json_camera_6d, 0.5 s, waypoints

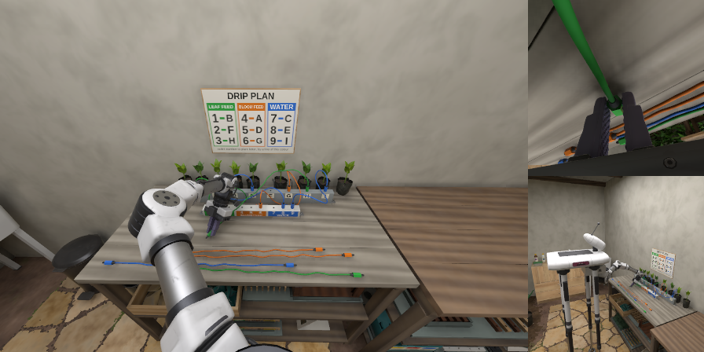R -222 234 742, -32 94 8, 82 32 -48, 15. Base. Head 0 34. Camera 1435, 0 -82 -57
{"arm": {"position": [-0.222, 0.234, 0.742], "rotation": [0.480, 0.087, 0.873, 0.815, 0.324, -0.480], "gripper": 0.015}, "base": [0.000, 0.000, 0.000], "head": [0.001, 0.601]}

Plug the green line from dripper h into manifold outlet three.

{"arm": {"position": [-0.218, 0.207, 0.730], "rotation": [0.468, 0.095, 0.879, 0.823, 0.317, -0.472], "gripper": 0.000}, "base": [0.000, 0.000, 0.000], "head": [0.003, 0.602]}
